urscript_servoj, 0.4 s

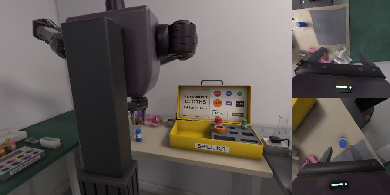R joints 88 4 -111 112 -71 -10 147, 288 29 122, 0 -1 -100, -76 65 0, 60. L joints 143 59 -140 117 -78 21 124, 419 313 311, 0 0 -100, 26 97 0, 110. Torso joints 819. Base. Camera -508 -256 450, 94 27 -22, 27 -96 -5
servoj([1.5384, 0.0674, -1.9445, 1.9560, -1.2355, -0.1705, 2.5685]) # right
rq_move(117) # right
servoj([2.4971, 1.0350, -2.4391, 2.0473, -1.3542, 0.3599, 2.1677]) # left
rq_move(0) # left
set_torso([0.819])
set_base([0.000, 0.000, 0.0000])

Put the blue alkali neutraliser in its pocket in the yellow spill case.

servoj([1.5167, 0.0366, -1.9759, 1.9214, -1.2059, -0.1972, 2.5596]) # right
servoj([2.4998, 1.0345, -2.4376, 2.0471, -1.3566, 0.3632, 2.1670]) # left
set_torso([0.818])
set_base([0.000, 0.000, 0.0002])
